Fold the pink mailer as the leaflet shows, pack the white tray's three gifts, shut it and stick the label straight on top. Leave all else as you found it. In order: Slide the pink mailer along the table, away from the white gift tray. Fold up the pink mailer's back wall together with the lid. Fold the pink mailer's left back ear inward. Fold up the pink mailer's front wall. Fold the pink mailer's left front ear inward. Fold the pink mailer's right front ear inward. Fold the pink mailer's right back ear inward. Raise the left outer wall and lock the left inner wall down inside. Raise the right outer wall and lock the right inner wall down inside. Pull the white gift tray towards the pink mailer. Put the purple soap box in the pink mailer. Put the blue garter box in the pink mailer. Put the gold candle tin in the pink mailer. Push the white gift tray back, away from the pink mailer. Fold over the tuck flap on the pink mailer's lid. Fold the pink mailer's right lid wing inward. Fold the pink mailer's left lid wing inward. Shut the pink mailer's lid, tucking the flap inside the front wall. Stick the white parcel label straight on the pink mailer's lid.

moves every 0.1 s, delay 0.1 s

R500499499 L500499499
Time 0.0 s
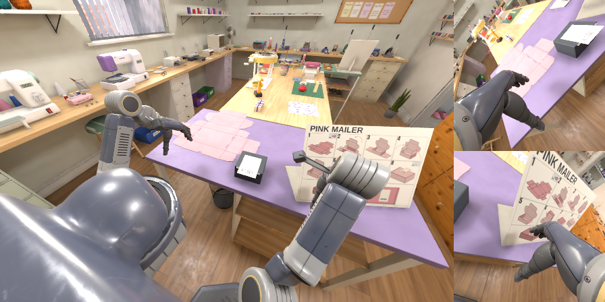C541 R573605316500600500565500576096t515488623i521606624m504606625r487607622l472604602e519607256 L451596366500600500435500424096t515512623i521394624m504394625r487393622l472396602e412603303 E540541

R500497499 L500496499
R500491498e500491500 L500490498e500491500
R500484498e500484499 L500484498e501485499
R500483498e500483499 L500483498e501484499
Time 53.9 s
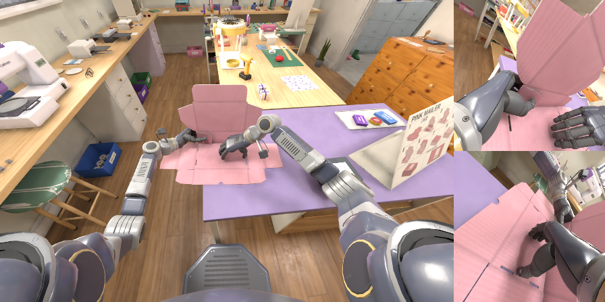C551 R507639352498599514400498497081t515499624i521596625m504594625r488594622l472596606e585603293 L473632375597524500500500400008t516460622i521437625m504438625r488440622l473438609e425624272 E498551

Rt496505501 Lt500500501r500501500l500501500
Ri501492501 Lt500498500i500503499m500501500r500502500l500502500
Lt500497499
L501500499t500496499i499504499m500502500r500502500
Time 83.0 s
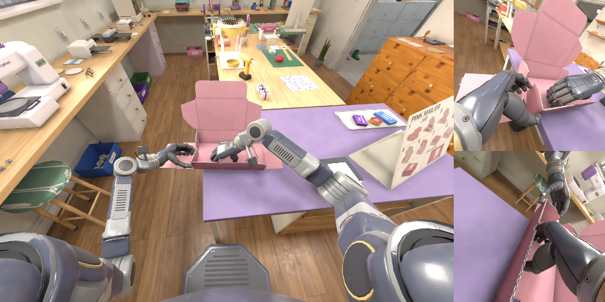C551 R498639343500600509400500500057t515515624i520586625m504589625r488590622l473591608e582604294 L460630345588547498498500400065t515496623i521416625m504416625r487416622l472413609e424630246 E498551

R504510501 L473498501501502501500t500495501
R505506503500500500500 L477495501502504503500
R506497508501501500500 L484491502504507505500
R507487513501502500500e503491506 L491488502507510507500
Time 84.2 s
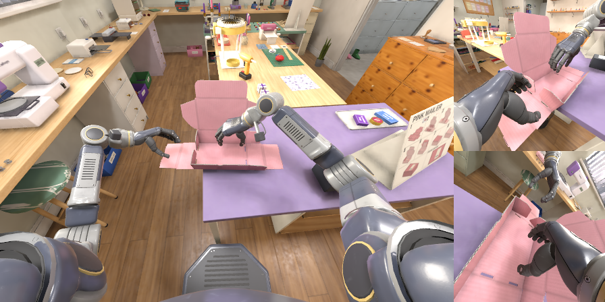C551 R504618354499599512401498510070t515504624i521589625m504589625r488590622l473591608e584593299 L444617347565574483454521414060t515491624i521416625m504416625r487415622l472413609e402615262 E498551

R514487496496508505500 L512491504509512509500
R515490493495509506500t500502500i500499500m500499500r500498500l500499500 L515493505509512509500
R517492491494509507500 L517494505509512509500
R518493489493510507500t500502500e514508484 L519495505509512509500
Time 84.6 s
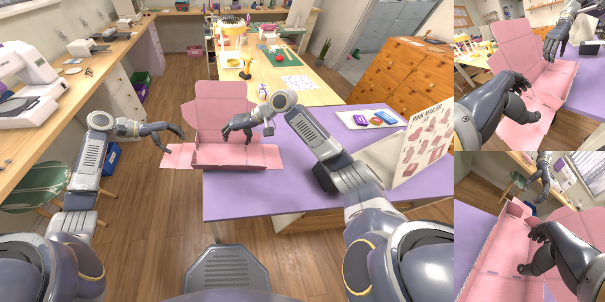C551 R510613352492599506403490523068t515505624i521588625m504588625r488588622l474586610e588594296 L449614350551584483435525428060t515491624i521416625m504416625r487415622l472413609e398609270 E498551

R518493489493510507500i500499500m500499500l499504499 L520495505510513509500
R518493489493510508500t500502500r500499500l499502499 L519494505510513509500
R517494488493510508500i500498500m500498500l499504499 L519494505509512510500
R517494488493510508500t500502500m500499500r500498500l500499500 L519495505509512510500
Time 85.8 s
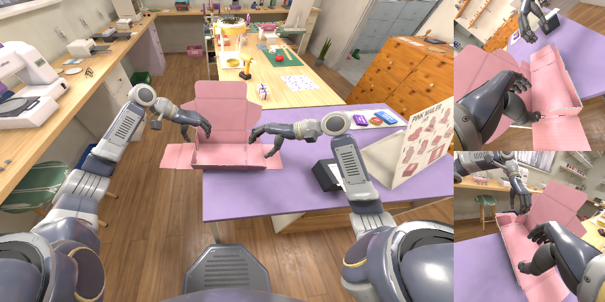C551 R530607336453587487434475571061t515509624i521585625m504585625r488585622l473587609e597612268 L470612356511599502403511478060t515491624i521416625m504416625r487415622l472413609e403595291 E498551

R510504484491512509500 L512509498503504502500
R510505484491512509500 L511510498502503502500
R509505484491513510500 L511511497502503502500
R509504484491513510500 L512511497503503502500
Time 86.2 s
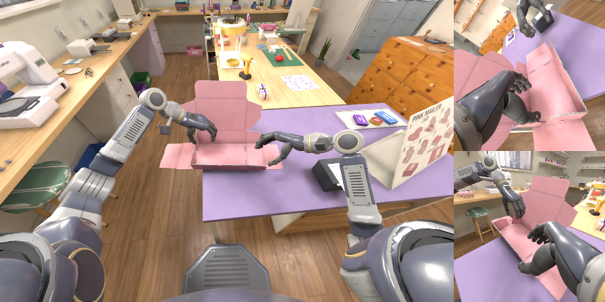C551 R533608330438577486453477585061t515509624i521585625m504585625r488585622l473587609e593619255 L475616356508600505402508483060t515491624i521416625m504416625r487415622l472413609e406596293 E498551

R509504484491512509500 L511510498503503502500
R510505483491512509500 L511510498502503502500
R510505483491512509500 L512510498502503502500
R509505484491512509500 L512510498502503502500
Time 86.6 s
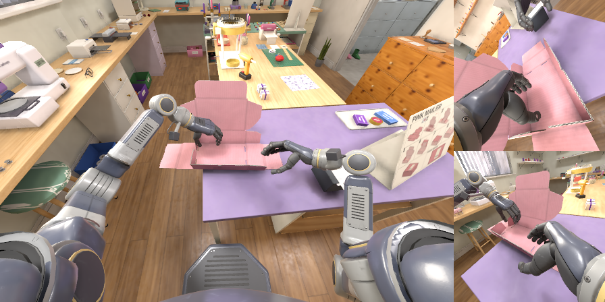C551 R537610323425565490474484595061t515509624i521585625m504585625r488585622l473587609e580627243 L481621356505600509401506488060t515491624i521416625m504416625r487415622l472413609e409597293 E498551

R508505484492511509500 L511510498503503502500
R507506485493511508500e449510495 L509511498503503502500
R505507487493510507500e448507502 L508512498502503502500e503500502
R502509488494508506500 L507514498501502502500
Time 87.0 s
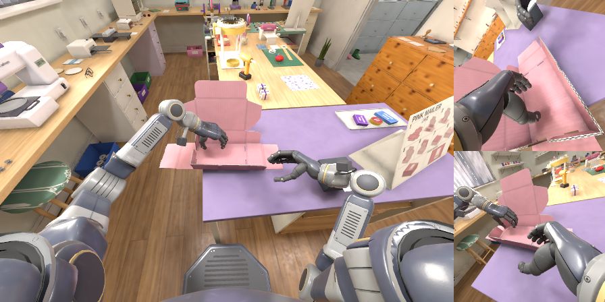C551 R540612317415553498493493600061t515509624i521585625m504585625r488585622l473587609e559633237 L485626355502599512400503493060t515491624i521416625m504416625r487415622l472413609e411598294 E498551

R498515489495506505500 L507520499501501501500
R495520491496504503500e456495501 L505526498501501501500
R490523493498502501500e466493496 L502528498
R488523495499500500500e475494492 L501527499
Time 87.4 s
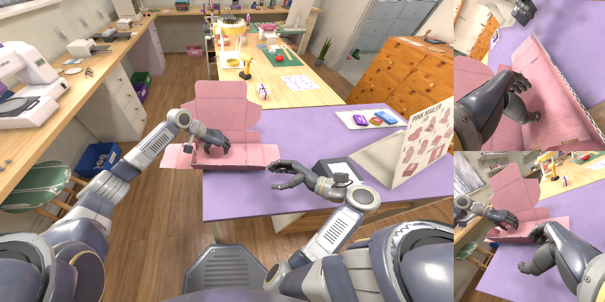C551 R539619313412547502502500600061t515509624i521585625m504585625r488585622l473587609e537633239 L488636355500599513400501495060t515491624i521416625m504416625r487415622l472413609e413601293 E498551

R492514498e488497494 L500517499
R498505500e498500498
Re502501499
Lt501498501i501498501
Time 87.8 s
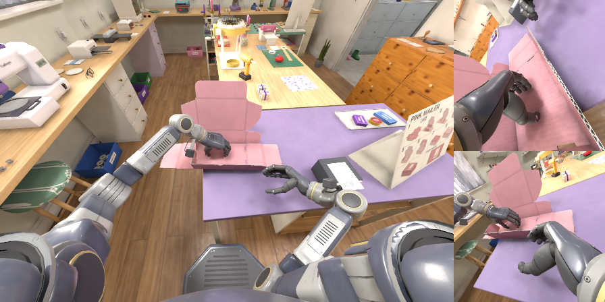C551 R536625313412547502502500600061t515509624i521585625m504585625r488585622l473587609e530631238 L488639356501599514400501495061t514492624i520417625m504416625r487415622l472413609e414603293 E498551

Lt501498501
hold
L499512500i501497501
R500499501 Lt502498500
R500499502
R500500502 Li501496500
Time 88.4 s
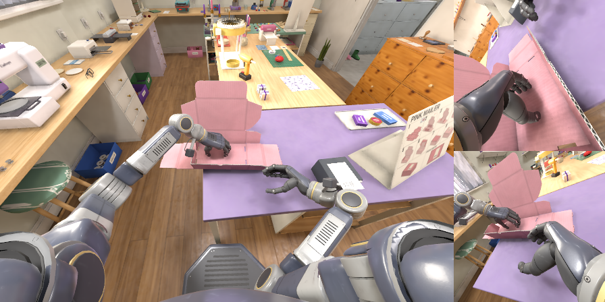C551 R536624314412547502502500600061t515509624i521585625m504585625r488585622l473587609e531631238 L488639356501599514400502495060t515492624i521417626m504416625r487415622l472413609e414603293 E498551

Lt501497500
Li501496500
hold
R497505502
R493515506 Li501496501
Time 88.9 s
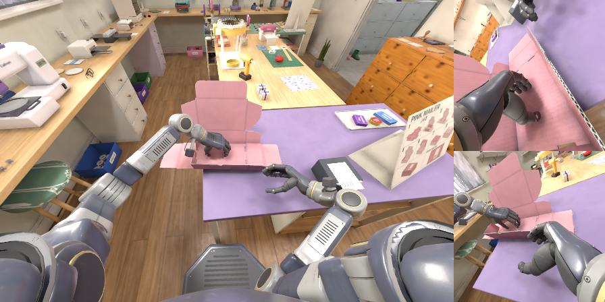C551 R536625314412547502502500600061t515509624i521585625m504585625r488585622l473587609e531631238 L488639356501599514400502495060t515491624i521416625m504416625r487415622l472413609e414603293 E498551

R493516514500501500500
R497509523 Lt502497501
R498503528 Li501495500
R496501530
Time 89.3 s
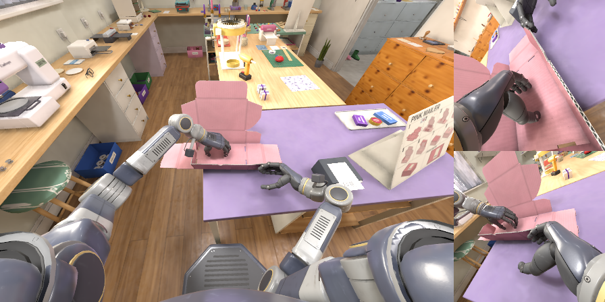C551 R534630321412547502503500600060t515509624i521585625m504584625r488585622l473587609e532631237 L488639356501599514400502495060t515491624i521416626m504416625r487415622l472413609e414603293 E498551

R491500528i500499500l500499500
R484500525
R477500519t500504500i501499500m500499500r500497500l500497500
R472500512t500510500i501497500m500497500l500498500 Lt501496500i501494500
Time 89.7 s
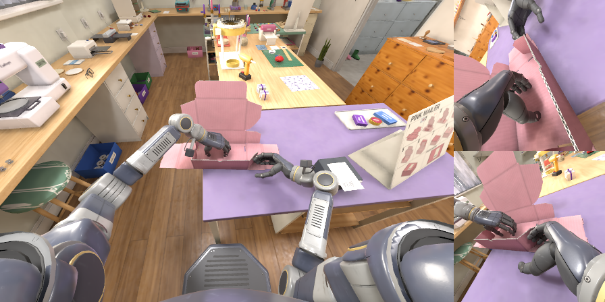C551 R527630333412547502503500600058t515510624i520582625m504584625r488584622l473586609e547634238 L488639356501599514400501495060t515491625i521417625m504416625r487415622l472413609e414603293 E498551

R472500507t500514499i500495500m500495499r500496500l500496500
R475500504t501517498i500492500m500494499
R479500502t500511499i500492500m500494500r500493500l500494500
R482500502t500500501i500498500m500498500l500495500
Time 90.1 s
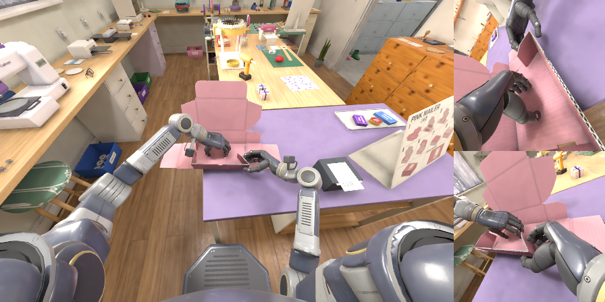C551 R518630335412547503503500600036t516526623i520576625m504579624r488581622l473582609e546633237 L488639356501599514400501495060t515490624i521416625m504416625r487415622l472413609e414603293 E498551

R487500502t500499501i500498500m500496500r500491500l500492500
R493501502t501503500i500497500m500496500r500493500l500493500 Li500495500
Rt500502499 Lt501497500
R500501501t500504499i500497500m500497500r500497500l500497500
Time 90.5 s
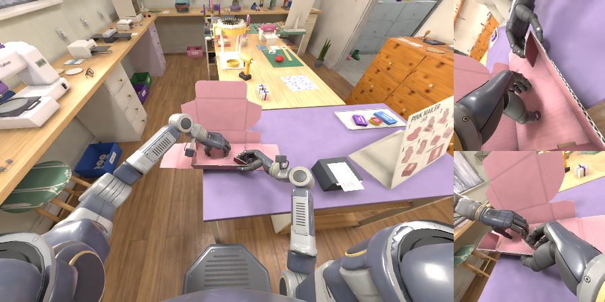C551 R513630336412547503503500600032t516526624i520572625m504574625r488571622l472573609e546633237 L488639356501599514400501495060t515490624i521416625m504416625r487415622l472413609e414603293 E498551

R500500502t500505499i500496500m500497500r500497500l500497500
Rt500504500i500497500l500498500
R500501502t500504500m500498500l500498500
Rt500504499i500497499m500498500r500498500l500498500
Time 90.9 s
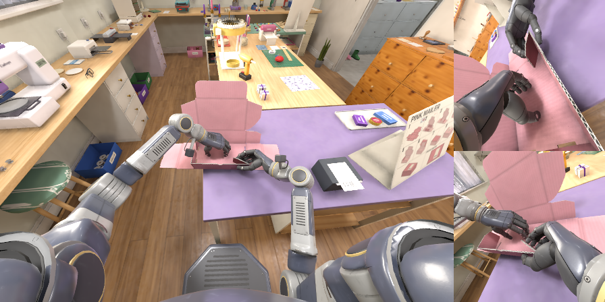C551 R512630336412547503503500600028t515528623i520570625m504570625r488568622l472570609e546633237 L488639356501599514400501495060t515491624i521416625m504416625r487415622l472413609e414603293 E498551

R499501502t500505499i500496499m500498500r500497500l500498500
Rt500505499m500498500l500498500 Li500494500
Rt500505499
R500501502t500505499i500497500m500498500
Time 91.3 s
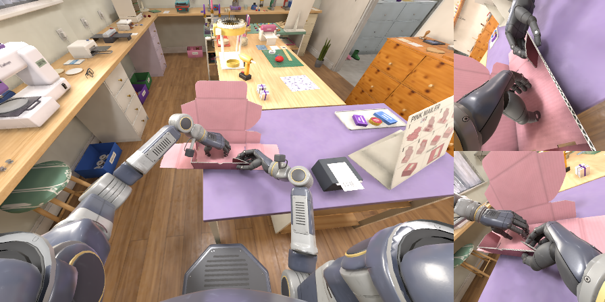C551 R512630337412547503503500600023t516530623i520567625m504568625r488565622l472567609e547633237 L488639356501599514400501495060t515491624i521416625m504416625r487415622l472413609e414603293 E498551

R499501502t500505499r500499500l500499500 Lt501498501
R499501502t500505499i500497500r500499500
Rt500506499i500496499m500498500r500498500l500498500
R499501502 Lt502498500
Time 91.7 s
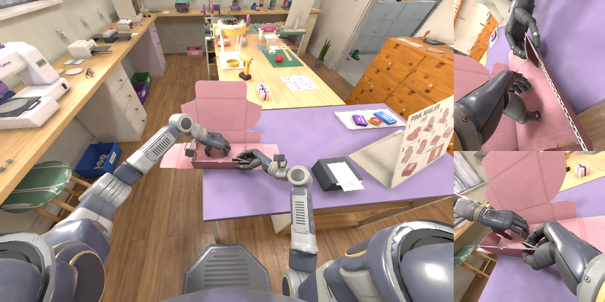C551 R512630337412547503503500600019t516532623i520566625m504566625r488564622l472566609e548634238 L488639356500599514400501495060t515490625i521416625m504416625r487415622l472413609e414603293 E498551

Rt500505499m500498500r500498500l500498500 Li501494501
Rt500505499i500497500
Rm500499500r500498500l500498500
Rt500501500i500498500 Li501494500
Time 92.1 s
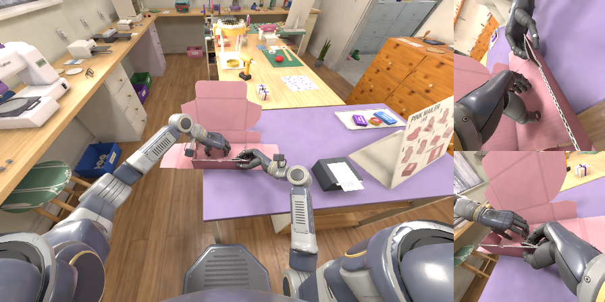C551 R512630338412547503503500600014t516535623i520563624m504564625r488562622l472564609e548634238 L488639356501599514400502495060t515491624i521416626m504416625r487415622l472413609e414603293 E498551

Rt500501500m500499500l500498500
Rr500499500
Rt500502500m500499500
Ri500498500
Rt500503500m500499500r500499500
Rr500498500l501499500
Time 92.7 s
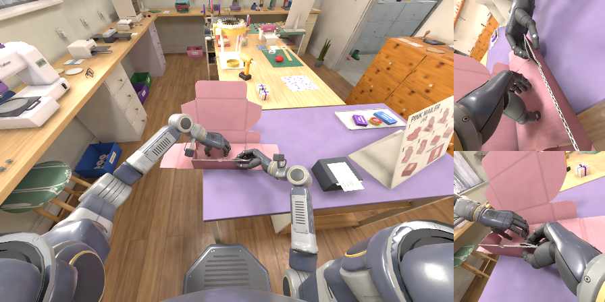C551 R512630338412547503503500600013t515535623i520562625m504563625r488560622l472562609e548634238 L488639356501599514400502495060t515491624i521416626m504416625r487415622l472413609e414603293 E498551

Rt500504499i500498499m500499500
Ri500497500m500498500l500498500
Rt500506498i500497499
R500501501t500507498m500498500
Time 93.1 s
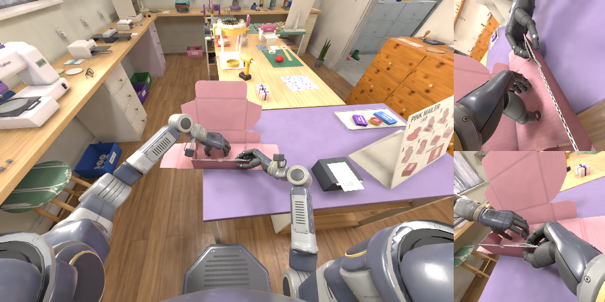C551 R512630338412547503503500600010t515536623i520561625m504561625r488559622l472560609e548634238 L488639356501599514400502495060t515491624i521416626m504416625r487415622l472413609e414603293 E498551

Rt500505499m500499500r500499500
R501501501t500503499i500499500r500498500 Li500494499
Rt500502500l500499500
Ri500498500
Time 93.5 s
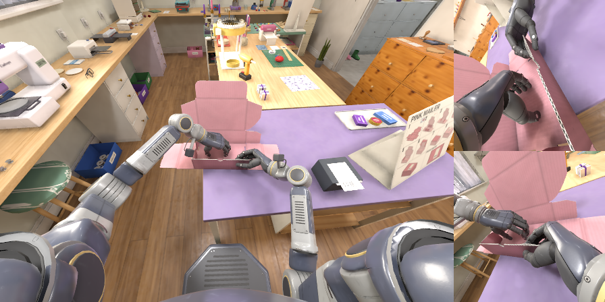C551 R512630338412547503503500600008t515538623i520560624m504560625r488558622l472560609e548634238 L488639356501599514400501495060t515490624i521415625m504416625r487415622l472413609e414603293 E498551

Rt500505498i500497499m500499499r500498499
R500501502t500507498i500496499
R500501503t500505499i500498500m500499500 Lt501499501i501495501
R501501504t500501500i500499500m500500501r500500501
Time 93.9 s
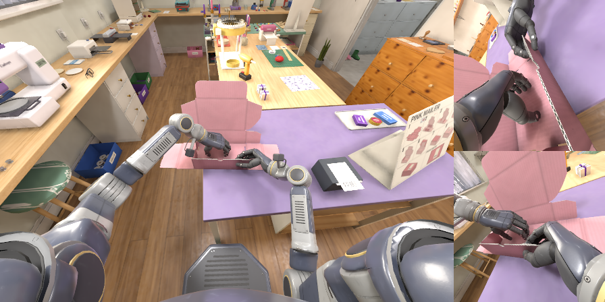C551 R512630338412547503503500600007t516538623i521559624m504559624r488557622l472559609e549634238 L488639356500599514400501495060t515490624i521415625m504416625r487415622l472413609e414603293 E498551

R500501504t500498500i500501500m500502501r500502501l500501500
R500501504t500498500i500503500m500504500r500504500l500503500
R500501504t500502500i500501500m500501500r500501500l500501500
R500500504t500502500i500501500m500501500r500501500l500501500
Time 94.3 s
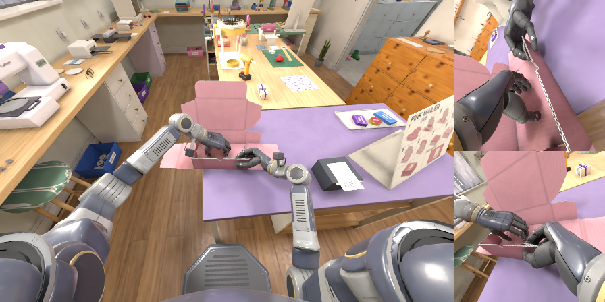C551 R512630339412547503503500600014t516533624i521562625m504562625r488559622l472560609e551634239 L488639356500599514400501495060t515491625i521416625m504416625r487415622l472413609e414603293 E498551

R500500504t499499499i500504500m500503500r500504500l500504500 Lt501498500
R500501505t499492499i500511500m500509500r500513499l501511500
Rt499496499i500507500m500503500r500507500l500507500
R500501503t499490499i500512500m500507501r500510500l500511500
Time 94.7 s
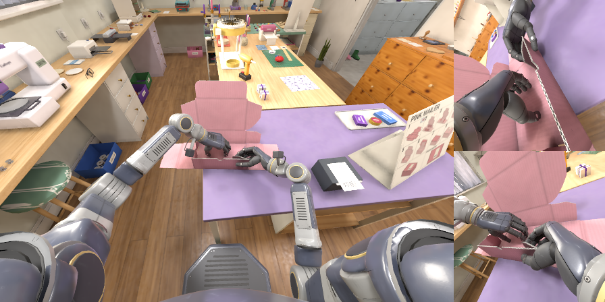C551 R512630341412547503503500600027t515526624i521569625m504567625r488567622l472568609e554634240 L488639356500599514400501495060t515491625i521416625m504416625r487415622l472413609e414603293 E498551

R502500503r500504500l500506500 Lt501498500
R507500504t500487499i501511500m500510500r500509500l500510500e512500504
R512501505t500492500i500502501m500506500r500505500l500505500
R516501505t500488500i500504501m500509500r500509500l500509500
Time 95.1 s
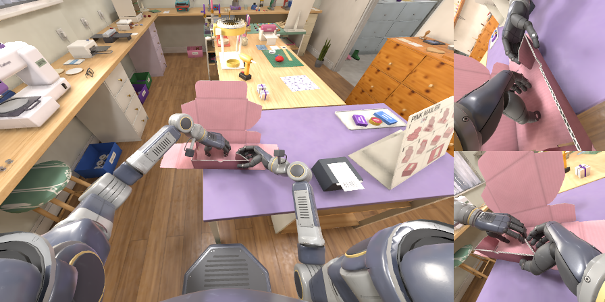C551 R514630342412547503503500600049t515514623i521580625m504575625r488576622l472578609e557633241 L488639356501599514400501495060t515491624i521416625m504416625r487415622l472413609e414603293 E498551

R518500504i500501500
R522500503t500492500i500504500m500507500r500507500l501506500
R525500502t500500501 Li500494500
R528500501t500504501i500502500m500502500 Lt501499500
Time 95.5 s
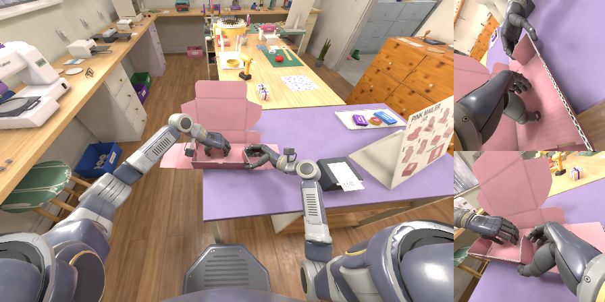C551 R522630343412547503503500600065t515503624i521583626m504583625r488584622l472586609e561633243 L488639356501599514400501495060t515491624i521416625m504416625r487415622l472413609e414603293 E498551

R530499501t500504501i500500499l500501500
R530499503t501507501i500497500m500499500
R528499508500501499500t501508500i500496500m500498500
R525499522500505498500t501505500i500498500m500499500e528492512
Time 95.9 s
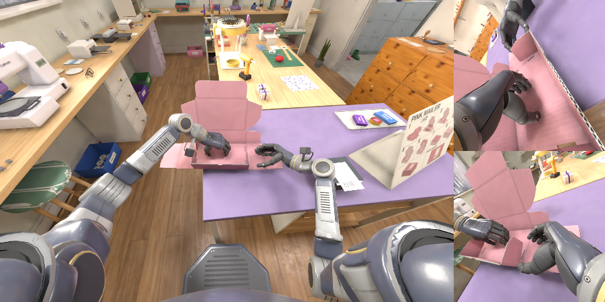C551 R535630344412547503503500600059t515510625i521583625m504584625r488585622l473587609e566632244 L488639356501599514400502495060t515491624i521416625m504416625r487415622l472413609e414603293 E498551

R521498535499508497500t500498500i500503500m500502500r500502500l500502500
R519498541499508497500t500493500i500507500m500505500r500503500l500503499 Lt502498500
R518498544500509497500t500495500i500504500m500503500r500501500l500501500
R517498545500510496500t500495500i500505500m500504500r500503500l500502499 Li501493500
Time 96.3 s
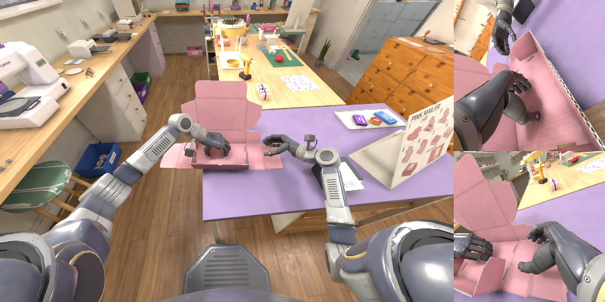C551 R545629360415551511514501599063t515509625i521586626m504586625r488587622l472589609e579628252 L488639356501599514400502495060t515491624i521416625m504416625r487415622l472413609e414603293 E498551

R515498545500509496500i500503500
R510500546500508498500e513483532 L500512499500500501500
R505502546500508500500e508483532
R502504544500508500500e502485531 Lt501498501
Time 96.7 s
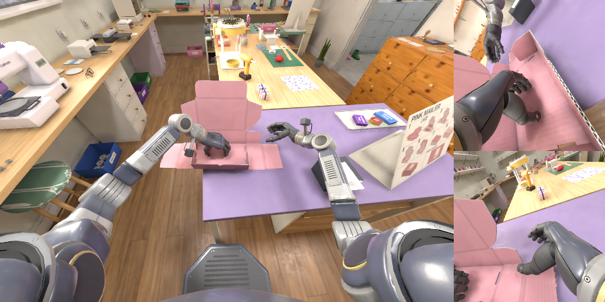C551 R551628380419554521526500597069t515505625i521589625m504589625r488589622l473588610e587620266 L488639356501599514400502495060t515491624i521416625m504416625r487415622l472413609e414603293 E498551

R501505541501507501500e497487529
R500506534501507503500
R500507526501506504500
R499506515
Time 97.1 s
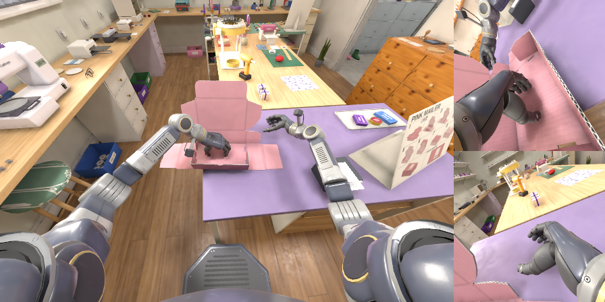C551 R551630398419551531536500593069t515505625i521589625m504589625r488590622l473588610e586614280 L488639356501599514400501495060t515491624i521416625m504416625r487415622l472413609e414603293 E498551

hold
L500512499
hold
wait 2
R487501501501497502500
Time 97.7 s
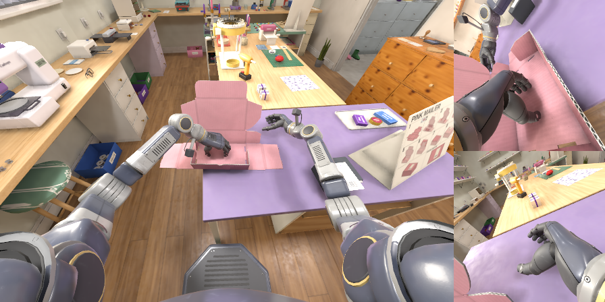C551 R551631399419550531537500593069t515505625i521589625m504589625r488590622l473588610e585614281 L488639356501599514400501495060t515491624i521416625m504416625r487415622l472413609e414603293 E498551

R475502502501493503500
R472502500501492503500 Lt501497500
R477501496501492503500
R484501487500491502500
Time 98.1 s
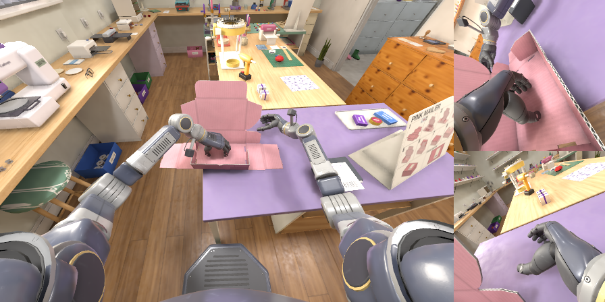C551 R543631399415547525529500596069t515505625i521589625m504589625r488590622l473588610e582614283 L488639356501599514400501495060t515491624i521416625m504416625r487415622l472413609e414603293 E498551

R490500479500490501500 Li500493501
R492500475500490500500e505505489
R492500475500490500500e505504489
R489500476500490501500t500499499e502505491 Lt501498501i500493500
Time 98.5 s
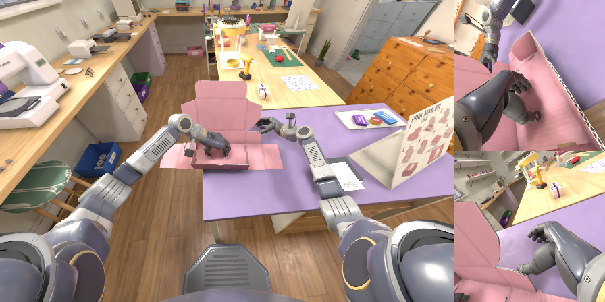C551 R536631389412546512513500599069t515505625i521589625m504589625r488590622l473588610e583616279 L488639356501599514400502495060t515491624i521416626m504416625r487415622l472413609e414603292 E498551

R486501478500491502500
R482501482500495503500
R477501485500498505500i500499500m500499500r500499500l499503499 Li500493499
R474501490500499506500 Lt500496500i500496500m500501500
